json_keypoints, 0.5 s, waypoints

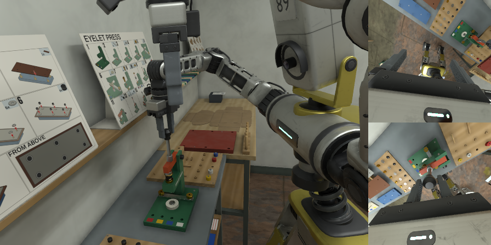R 425 -202 1124, 0 0 -100, -61 -79 0, 39. L 376 147 1347, 0 0 -100, 0 -100 0, 110. Base. Camera 369 530 1429, -1 -94 -35, -100 4 -8
{"right": {"points": [425.5, -202.4, 1243.6, 443.1, -178.5, 1123.7, 407.4, -225.2, 1123.5]}, "left": {"points": [376.1, 146.8, 1467.3, 376.3, 81.8, 1347.3, 376.2, 211.8, 1347.3]}, "base": [0.0, 0.0, 0.000]}

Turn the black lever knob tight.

{"right": {"points": [425.6, -202.1, 1243.4, 412.9, -175.5, 1123.5, 437.5, -228.1, 1123.3]}, "left": {"points": [376.0, 147.3, 1467.1, 376.2, 82.2, 1347.2, 376.1, 212.2, 1347.1]}, "base": [0.0, -0.1, 0.000]}
